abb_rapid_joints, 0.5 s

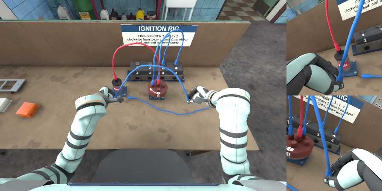R joints 6 16 1 140 59 -118 78, 389 -212 131, 8 35 -93, 97 -24 -1, 7, tips 15 28 104, 17 49 106, 4 47 104. L joints 11 13 -25 139 31 -123 104, 396 140 130, 23 -30 -93, -88 -47 -7, 7, tips 12 -29 105, 18 -49 106, 4 -48 106. Torso joints 272. Base. Head 0 52. Camera 114 3 587, 54 0 -84, 0 -100 0
T_ROB_R: MoveAbsJ [5.9,16.2,0.7,139.6,59.1,-118.4,78.1], vmax, fine, tool0;
T_ROB_R: g_MoveTo 7.1;
T_ROB_R: Set_thumb [14.6,28.4,104.3];
T_ROB_R: Set_index [17.1,49.2,106.1];
T_ROB_R: Set_middle [3.6,47.0,104.1];
T_ROB_L: MoveAbsJ [10.7,13.1,-24.7,138.8,31.4,-122.9,104.1], vmax, fine, tool0;
T_ROB_L: g_MoveTo 7.0;
T_ROB_L: Set_thumb [12.1,-28.8,104.6];
T_ROB_L: Set_index [18.5,-48.9,106.1];
T_ROB_L: Set_middle [4.0,-48.0,105.5];
Set_torso [272.4];
Set_base [0.0,0.0,0.0];
Set_head [0.0,51.7];

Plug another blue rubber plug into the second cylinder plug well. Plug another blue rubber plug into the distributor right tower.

T_ROB_R: MoveAbsJ [5.8,16.2,0.7,139.5,59.2,-118.4,78.0], vmax, fine, tool0;
T_ROB_R: g_MoveTo 0.0;
T_ROB_R: Set_thumb [15.0,45.4,98.3];
T_ROB_R: Set_index [16.6,36.6,101.3];
T_ROB_R: Set_middle [3.9,41.9,101.5];
T_ROB_L: g_MoveTo 0.0;
T_ROB_L: Set_thumb [17.1,-46.8,97.6];
T_ROB_L: Set_index [16.9,-35.3,100.5];
T_ROB_L: Set_middle [4.1,-42.3,102.9];
Set_base [0.1,-0.2,0.0];
Set_head [-0.1,51.6];
